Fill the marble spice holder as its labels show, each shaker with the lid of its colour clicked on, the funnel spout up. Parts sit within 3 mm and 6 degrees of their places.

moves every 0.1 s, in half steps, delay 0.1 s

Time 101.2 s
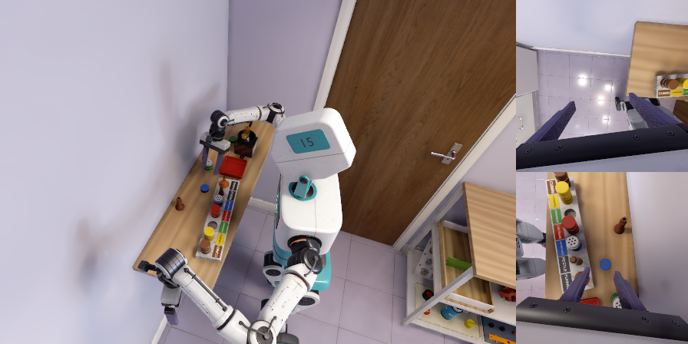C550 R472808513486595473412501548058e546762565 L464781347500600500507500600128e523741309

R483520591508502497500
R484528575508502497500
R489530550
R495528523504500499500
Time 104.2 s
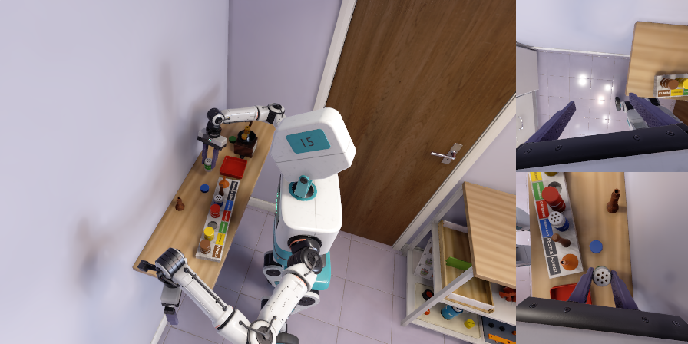C550 R471812516488597480412499548041e542763564 L464781347500600500507500600128e523741309

R515478393
R515478393
R515478395
R513478395
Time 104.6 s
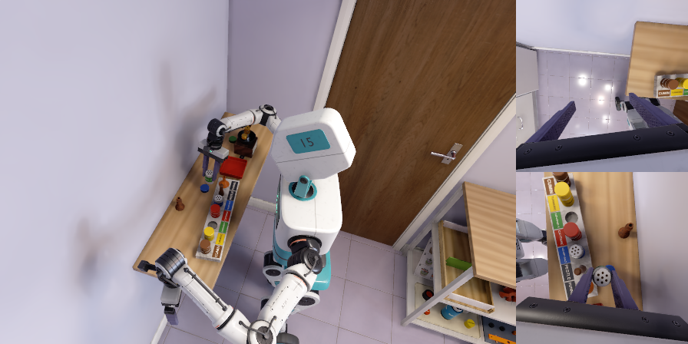C550 R474807492489597480412500548041e530762557 L464781347500600500507500600128e523741309

R515478395e437484454
R515480395e438480448
R515484393
R515494395
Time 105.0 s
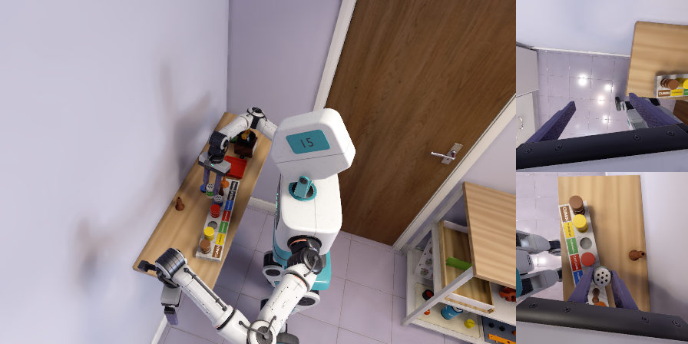C550 R477803469489597480412500548041e515758545 L464781347500600500507500600128e523741309

R513522405
R511552420
R507566449
R503568477
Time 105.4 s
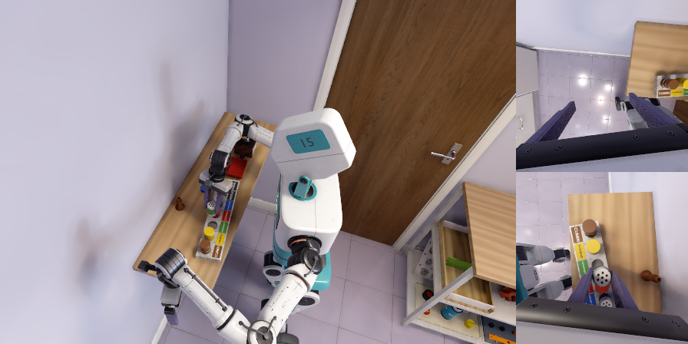C550 R480810449489597480412500548041e507762533 L464781347500600500507500600128e523741309

R501556494
R502538498
R500518500
hold
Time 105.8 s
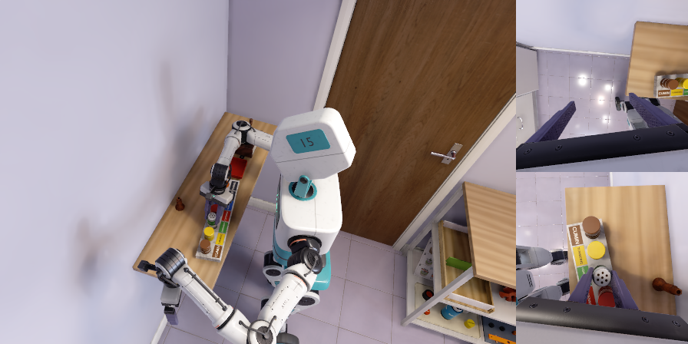C550 R481821447489597480412500548041e507767533 L464781347500600500507500600128e523741309

hold
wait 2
R500502500
R502506500
R502514500
